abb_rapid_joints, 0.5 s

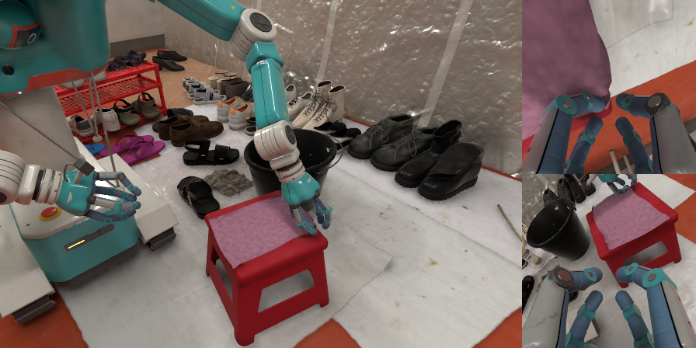R joints 30 13 -42 107 33 -47 137, 394 78 337, 26 81 -52, 13 -57 -81, 25, tips 0 -19 123, 19 0 123, 0 19 124, -19 0 123. L joints 58 55 -61 77 30 -47 -17, 619 384 235, 47 15 -87, -29 96 1, 24, tips 0 19 123, 15 0 121, 0 -19 123, -19 0 123. Torso joints 23. Camera 942 -55 740, -63 54 -56, 66 75 -2
T_ROB_R: MoveAbsJ [29.9,13.3,-42.4,107.2,32.7,-46.8,136.7], vmax, fine, tool0;
T_ROB_R: g_MoveTo 24.8;
T_ROB_R: Set_thumb [0.0,-18.7,123.2];
T_ROB_R: Set_index [19.1,0.0,123.3];
T_ROB_R: Set_middle [0.0,19.4,123.6];
T_ROB_R: Set_ring [-19.0,0.0,123.2];
T_ROB_L: MoveAbsJ [57.8,54.9,-60.6,77.1,30.0,-47.2,-16.5], vmax, fine, tool0;
T_ROB_L: g_MoveTo 24.5;
T_ROB_L: Set_thumb [0.0,19.1,123.0];
T_ROB_L: Set_index [15.2,0.0,121.2];
T_ROB_L: Set_middle [0.0,-18.8,122.9];
T_ROB_L: Set_ring [-19.4,0.0,122.8];
Set_torso [22.9];

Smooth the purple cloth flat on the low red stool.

T_ROB_R: MoveAbsJ [29.9,13.3,-42.4,107.3,32.7,-46.9,136.7], vmax, fine, tool0;
T_ROB_R: g_MoveTo 24.4;
T_ROB_R: Set_thumb [0.0,-18.8,123.4];
T_ROB_R: Set_index [19.0,0.0,123.4];
T_ROB_R: Set_middle [0.0,19.7,123.7];
T_ROB_R: Set_ring [-19.2,0.0,123.1];
T_ROB_L: MoveAbsJ [59.1,55.7,-60.2,77.7,31.6,-48.3,-17.7], vmax, fine, tool0;
T_ROB_L: g_MoveTo 24.8;
T_ROB_L: Set_thumb [0.0,19.2,123.0];
T_ROB_L: Set_index [22.8,0.0,125.2];
T_ROB_L: Set_middle [0.0,-19.2,122.5];
T_ROB_L: Set_ring [-19.4,0.0,122.4];
